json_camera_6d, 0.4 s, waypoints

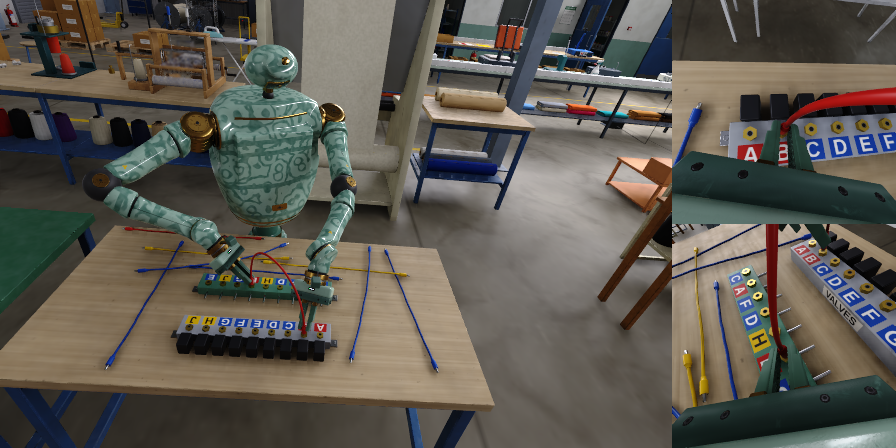R -281 174 1141, 63 73 25, -27 50 -82, 12. L -88 287 1002, -22 97 -8, -96 -21 18, 12. Base. Camera 870, 9 -82 -56
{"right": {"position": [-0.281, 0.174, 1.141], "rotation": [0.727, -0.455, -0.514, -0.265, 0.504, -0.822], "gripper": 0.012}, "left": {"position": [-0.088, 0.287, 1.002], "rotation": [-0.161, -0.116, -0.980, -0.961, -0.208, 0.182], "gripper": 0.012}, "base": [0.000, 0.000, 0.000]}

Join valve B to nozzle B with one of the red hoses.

{"right": {"position": [-0.283, 0.187, 1.151], "rotation": [0.742, -0.430, -0.515, -0.264, 0.518, -0.814], "gripper": 0.000}, "left": {"position": [-0.089, 0.301, 1.013], "rotation": [-0.164, -0.092, -0.982, -0.960, -0.214, 0.180], "gripper": 0.000}, "base": [0.000, 0.000, 0.000]}
